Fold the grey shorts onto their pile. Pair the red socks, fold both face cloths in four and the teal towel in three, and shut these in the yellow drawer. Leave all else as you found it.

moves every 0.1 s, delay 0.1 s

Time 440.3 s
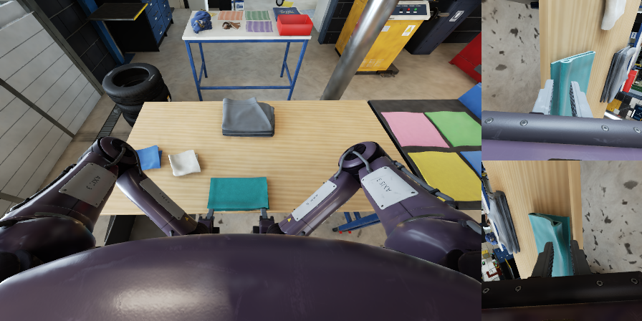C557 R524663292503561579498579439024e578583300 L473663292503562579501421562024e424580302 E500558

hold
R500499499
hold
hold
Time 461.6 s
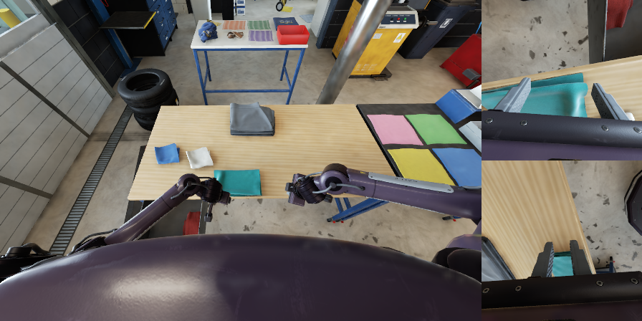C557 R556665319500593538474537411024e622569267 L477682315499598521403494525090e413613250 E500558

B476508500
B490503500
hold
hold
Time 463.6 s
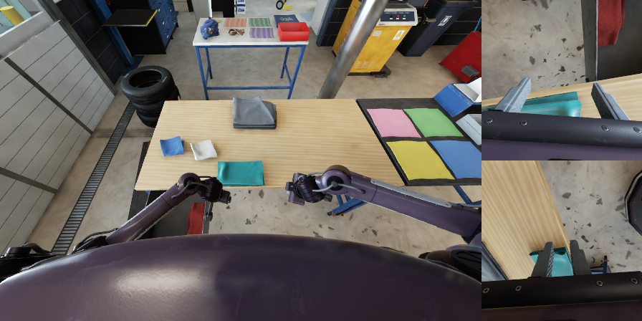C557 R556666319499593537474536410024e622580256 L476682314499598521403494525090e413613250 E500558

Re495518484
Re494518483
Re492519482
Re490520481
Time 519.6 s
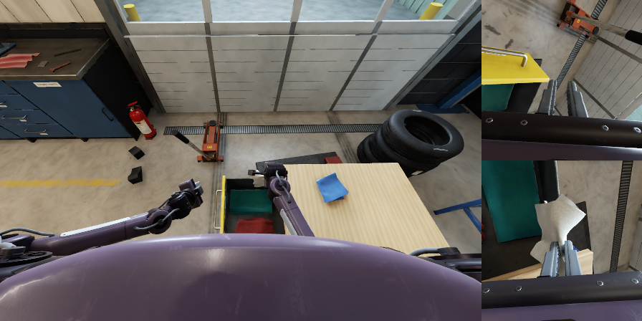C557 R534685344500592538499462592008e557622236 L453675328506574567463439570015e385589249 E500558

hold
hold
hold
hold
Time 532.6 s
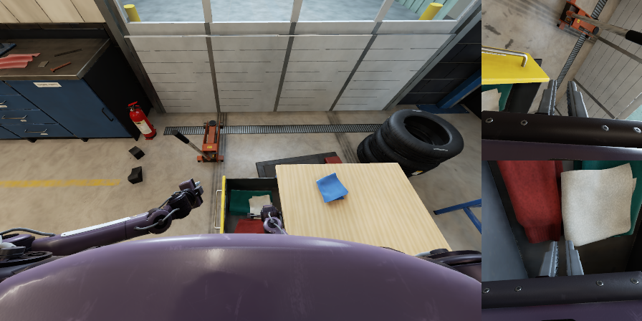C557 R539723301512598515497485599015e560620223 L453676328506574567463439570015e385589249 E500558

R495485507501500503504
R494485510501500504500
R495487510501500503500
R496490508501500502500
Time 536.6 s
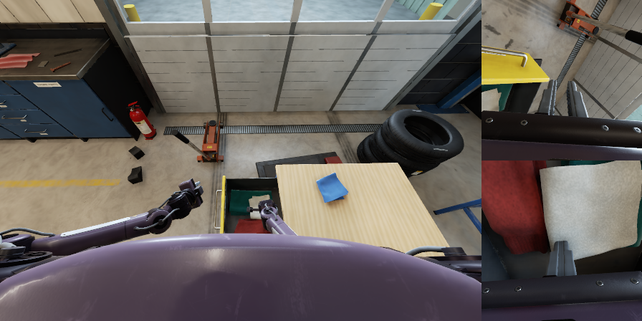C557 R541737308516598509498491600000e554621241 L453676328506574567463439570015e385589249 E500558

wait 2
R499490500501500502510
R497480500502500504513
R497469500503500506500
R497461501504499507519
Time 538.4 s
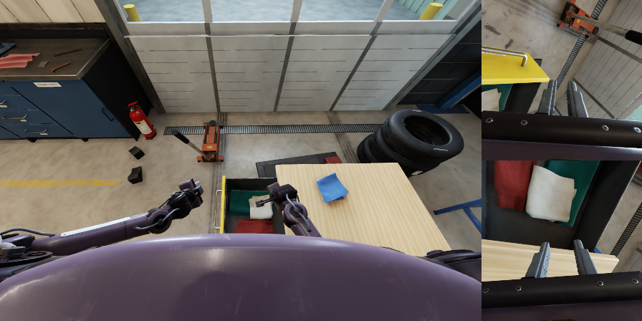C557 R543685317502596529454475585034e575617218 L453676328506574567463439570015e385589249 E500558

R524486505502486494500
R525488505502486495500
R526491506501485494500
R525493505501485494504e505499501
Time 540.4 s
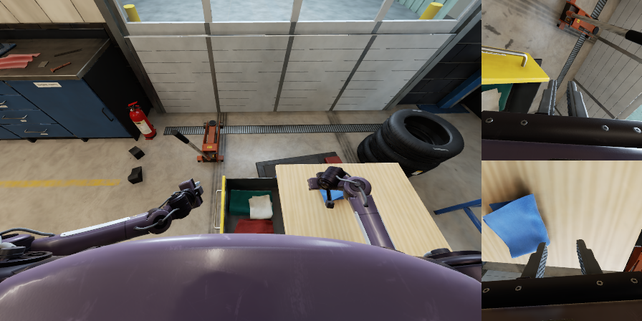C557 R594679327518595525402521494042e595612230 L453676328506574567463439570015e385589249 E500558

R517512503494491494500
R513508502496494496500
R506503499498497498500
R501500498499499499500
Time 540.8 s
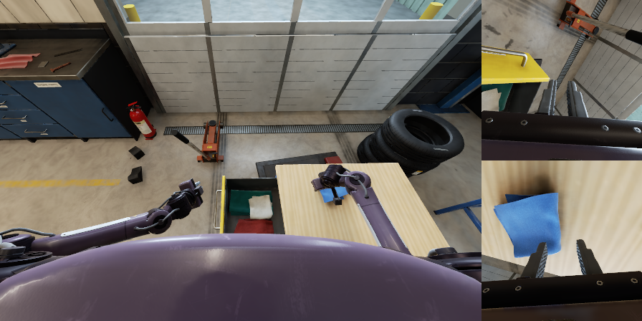C557 R601684328524595519406527480042e598610234 L453676327506574567463439570015e385589249 E500558

hold
hold
hold
hold
hold
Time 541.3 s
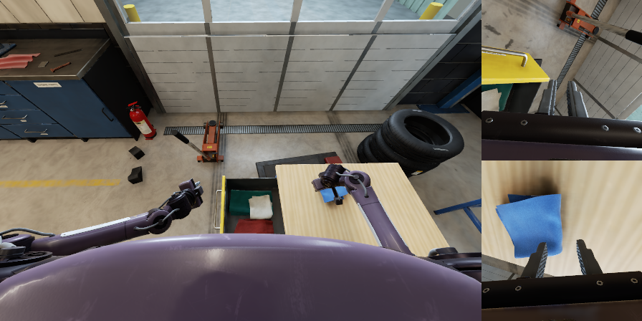C557 R601684328524595519406528480042e598610235 L453676328506574567463439570015e385589249 E500558

R499499499
hold
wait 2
R503503500499500500500
R506508500498501499500
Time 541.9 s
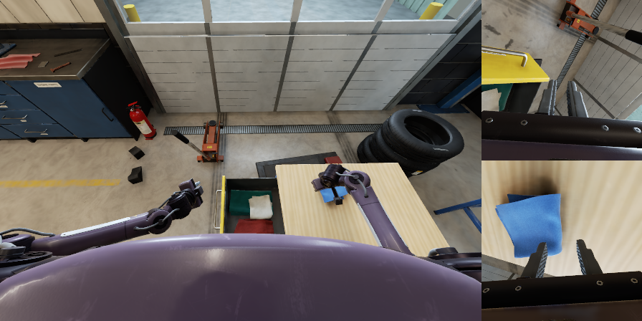C557 R601684328524595518406528480042e598610235 L453676328506574567463439570015e385589249 E500558

R508513501497501498500
R510517501496501498500
R509519501495501498500
R507519500495502498500
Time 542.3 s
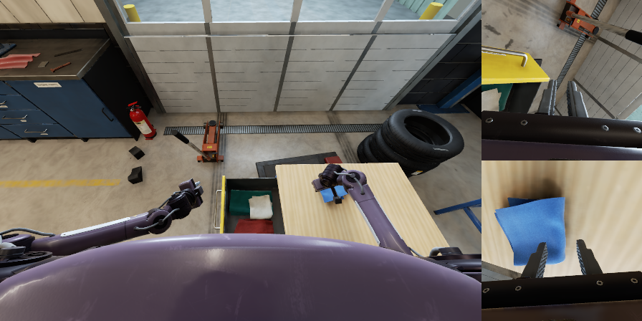C557 R605692329527596511407529479042e598610241 L453676328506574567463439570015e385589249 E500558

R504516500496502498500
R501511499498501498500
R500505499499500499500
R500501499
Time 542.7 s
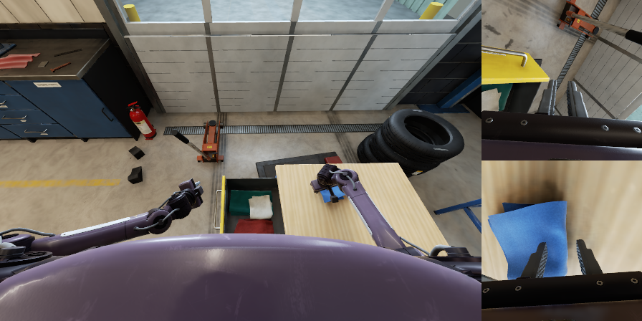C557 R606698329530595507407531480042e597610245 L453676327506574567463439570015e385589249 E500558

hold
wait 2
R500500499
R500502499
R500502499
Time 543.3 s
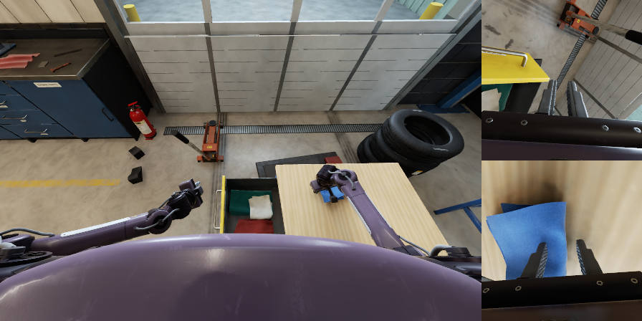C557 R606698329530595507407530479042e597610246 L453676327506574567463439570015e385589249 E500558

R500502499
R500502499
R500502499
R500502499
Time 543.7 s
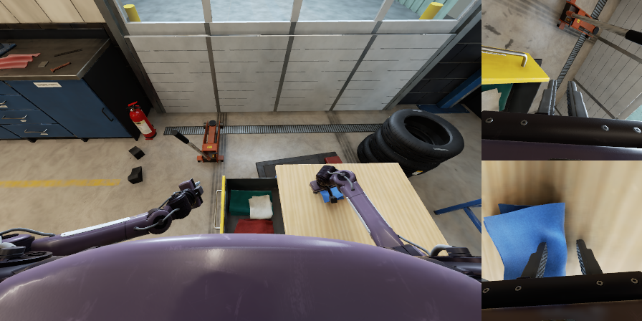C557 R606699330530595507407530480042e597610246 L453676327506574567463439570015e385589249 E500558

R500502499500500500495
R501503499
R502503499500500500489
R503502500
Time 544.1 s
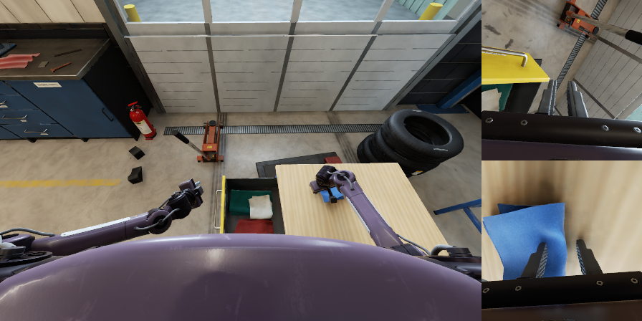C557 R607700330529595507407530479036e597610247 L453676328506574567463439570015e385589250 E500558

R504502500500500500491
R503501500
R502501499500500500495
R502502499
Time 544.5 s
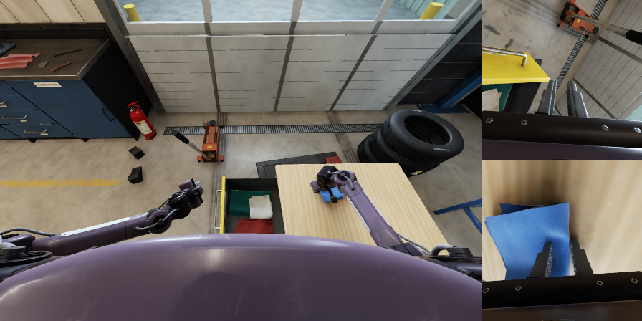C557 R608700330530595507407530480022e597610247 L453676328506574567463439570015e385589249 E500558

R502502499500500500494
R503502499
R502503499500500500492
R505503500500500500492
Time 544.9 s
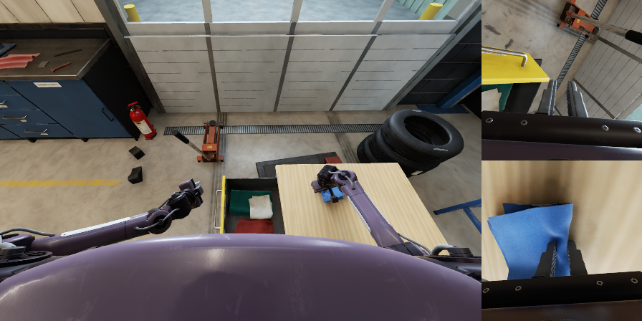C557 R609700331530595507407531480013e598610247 L453676328506574567463439570015e385589249 E500558

R506504500500500501494
R506503499500500501494
R504503498500500500495
R503503498499500500495
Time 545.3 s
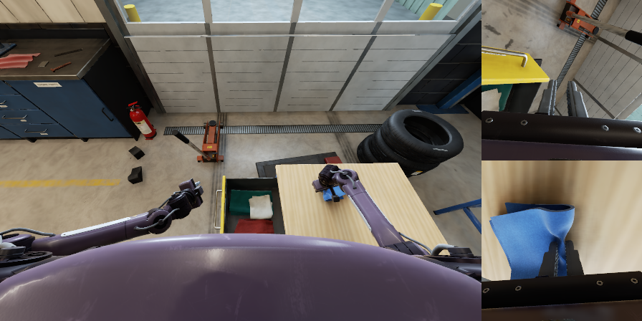C557 R611699331530595507407531480010e598609248 L453676328506574567463439570015e385589250 E500558

R502503497499500500495
hold
R501505497
hold
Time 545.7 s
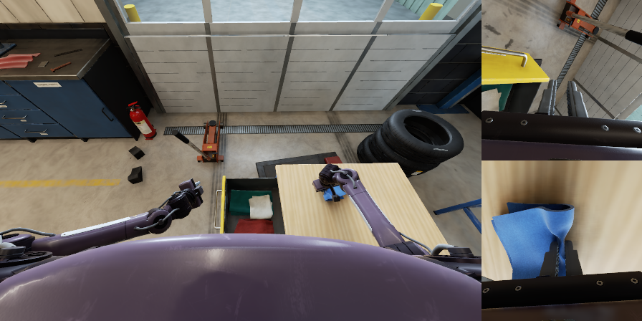C557 R611699331530595507407531480009e598609248 L453676328506574567463439570015e385589250 E500558

hold
R503493498502499502500
R506485497504498505500
R509475498506498507500
R510463501509499508500
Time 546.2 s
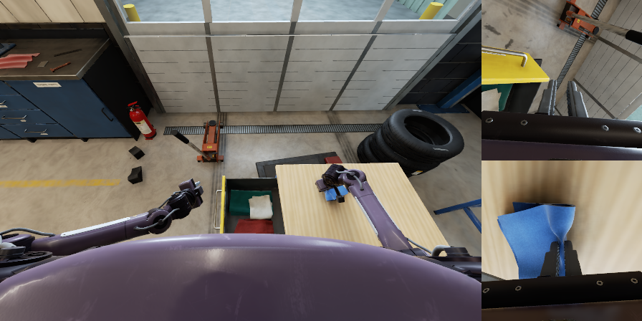C557 R612693331524596513406527480008e600609242 L453675327506574567463439571015e385589249 E500558

R511458504510500509500
R510460506509502509500
R502467506508506509500
R494474505508510509500
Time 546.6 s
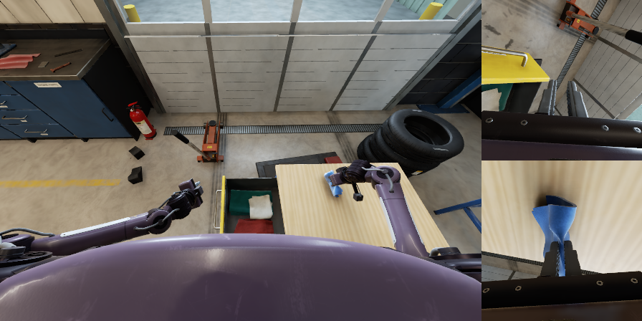C557 R616676333512596526402516487007e599609237 L453675328506574567463439570015e385589249 E500558

R488478504507512509500
R482481503507513509500
R479486503507513508500
R476491503506513508500
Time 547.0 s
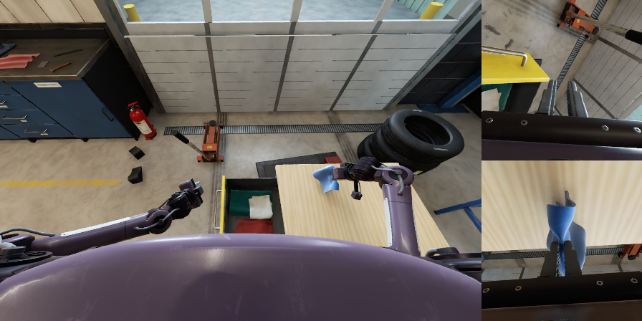C557 R607667335505593536400502509007e592613235 L453675328506574567463439570015e385589249 E500558

R472495504504513508500
R467499504503514508500
R461500504502514508500
R456500503502514508500
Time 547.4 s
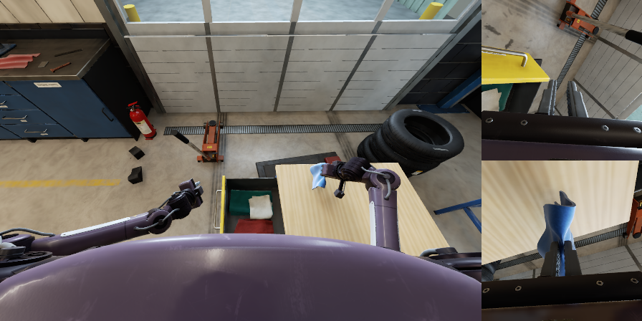C557 R594667337502592539404490527007e582617233 L453676328506574567463439571015e385589249 E500558

R453499503502514508500
R452499503502514508500
R453499504503514508500
R455500503502513507500
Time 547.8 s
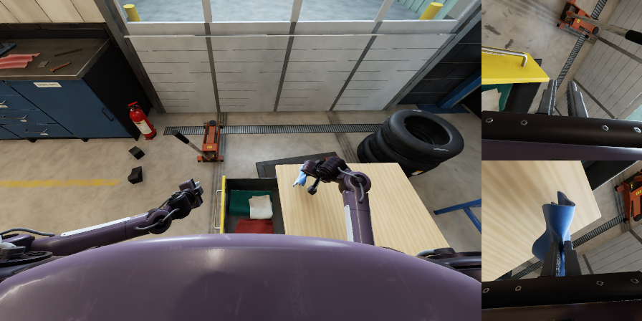C557 R573667339500591541414478547007e574620230 L453676328506574567463439570015e385589249 E500558

R457500503502512506500
R458501503501511506500
R458502502501510505500
R457503502501509505500
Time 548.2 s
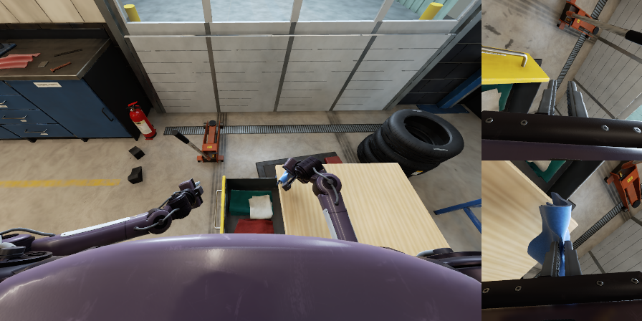C557 R552668341499590543427470561007e575619230 L453676328506574567463439570015e385589249 E500558

R458503502501509505500e508499516
R458504502501510505500
R459505502501510505500
R459506502501510505500
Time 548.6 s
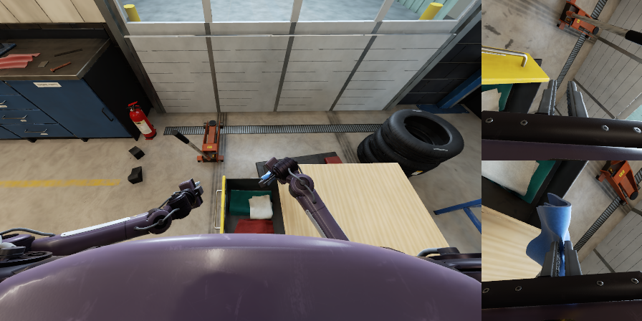C557 R533670343499590544439465571007e577619238 L453676328506574567463439570015e385589249 E500558

R461507502501509505500
R463508502501508504500
R463512502501507504500
R465517502502507504500
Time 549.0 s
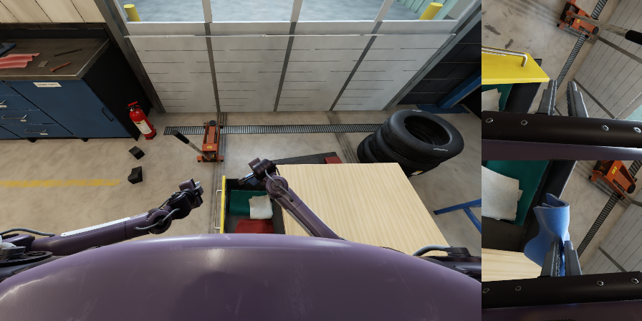C557 R516676344499589545450461577007e573619247 L453676327506574567463439570015e385589249 E500558

R465522501502506504500
R468525501502505503500e478500517
R475521501502504502500
R483515501501503502500
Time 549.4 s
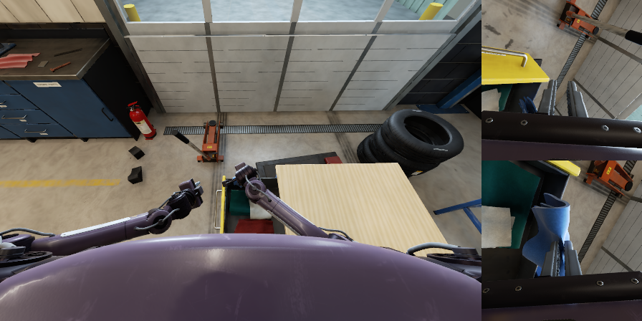C557 R503686345500588547457457580007e565619254 L453676327506574567463439570015e386589249 E500558

R491508499500502502500
hold
hold
hold
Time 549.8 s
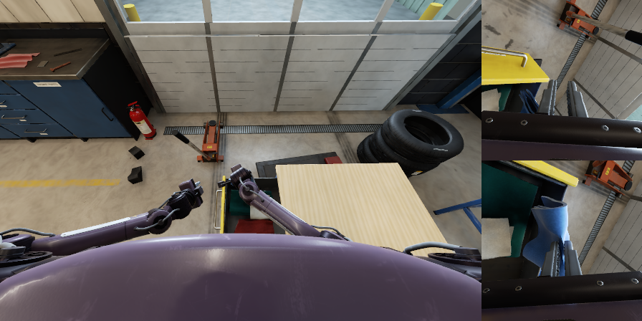C557 R502687345499588547458457580007e562620254 L453676327506574567463439570015e385589249 E500558

hold
hold
hold
hold
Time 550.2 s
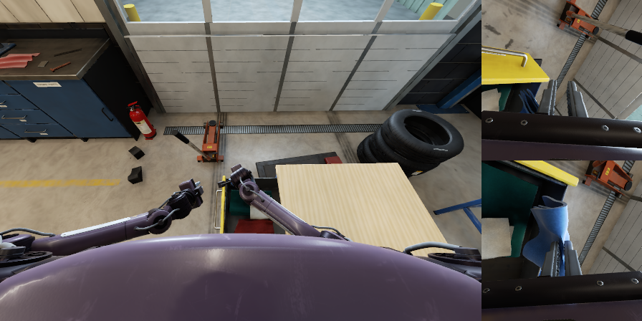C557 R502687345499588547458457580007e562620254 L453676327506574567463439570015e385589249 E500558

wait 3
R501500500
R501504501501500500500
R500509502
R499516502502499499500
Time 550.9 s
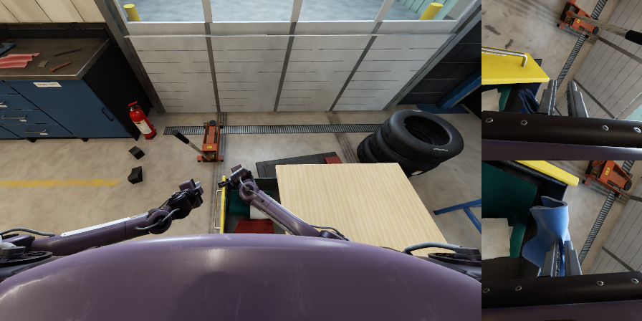C557 R502689346499588548458457580007e561619255 L453676327506574567463439570015e385589249 E500558

R498520503502498499500
R499522503502498499500
R499522503502499499500
R499523501503499499500
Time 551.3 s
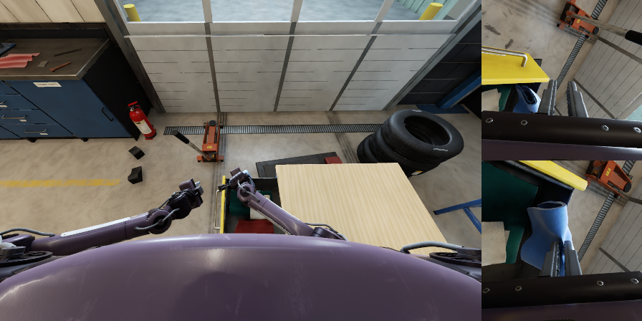C557 R501701348500586551454455577007e557619257 L453676327506574567463439570015e385589249 E500558

R499523500503499500500
R500521499
R500518497502500501500e492498506
R501515488501503502500
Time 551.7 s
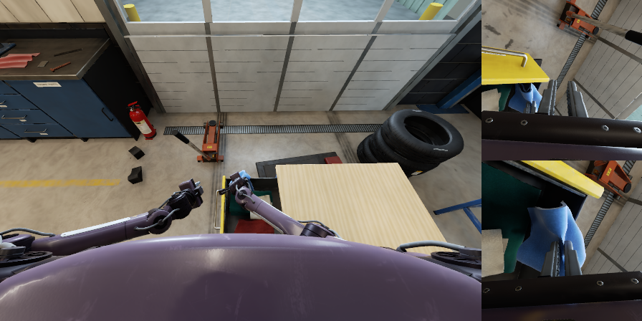C557 R500710347500585553454453575007e552618259 L454676327506574567463439570015e386589249 E500558

R501512480500505503500
R501509475499506504500
R501506476498507505500
R502504480498507505500
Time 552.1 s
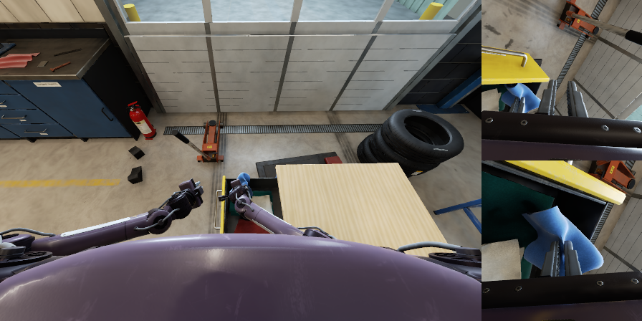C557 R500714337500586551465452581007e552620254 L454675327506574567463439570015e385589249 E500558

R501502486499506503500
R501500493
R500499498500501501500
hold
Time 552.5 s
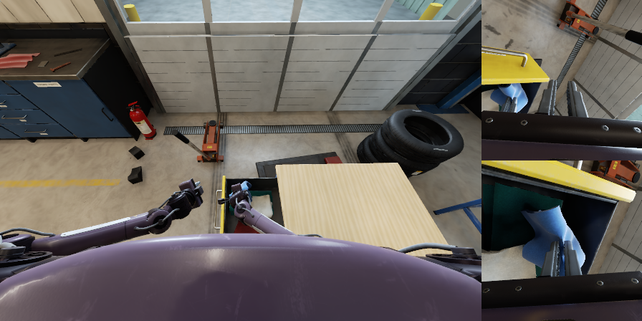C557 R500714334500586550469452582007e552620251 L454676328506574567463439570015e386589249 E500558

hold
hold
hold
hold
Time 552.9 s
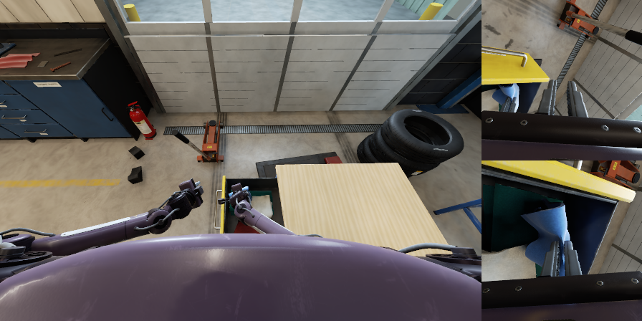C557 R500714334500586550469452582007e552620251 L454676328506574567463439570015e385589249 E500558

R502499499
hold
hold
hold
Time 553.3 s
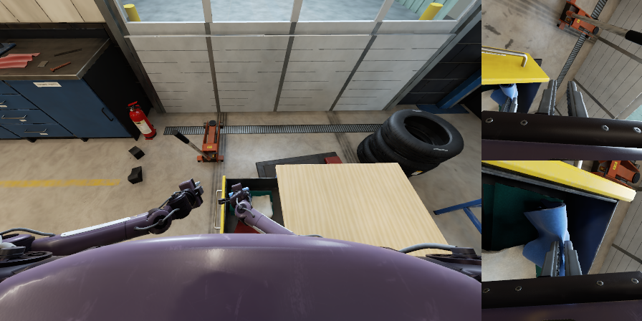C557 R501714334500586550469452582007e553620250 L454676328506574567463439570015e385589249 E500558

hold
hold
hold
hold
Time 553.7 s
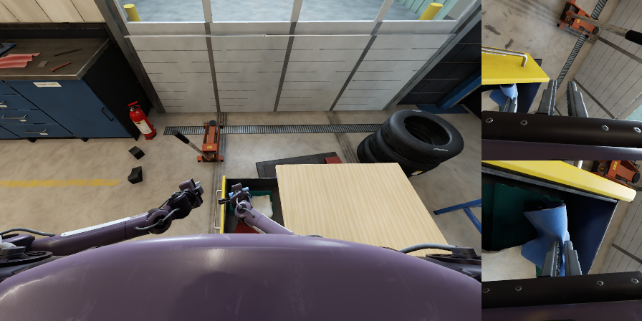C557 R501714334500586550469452582007e553620250 L454676328506574567463439570015e386589249 E500558

hold
hold
hold
hold
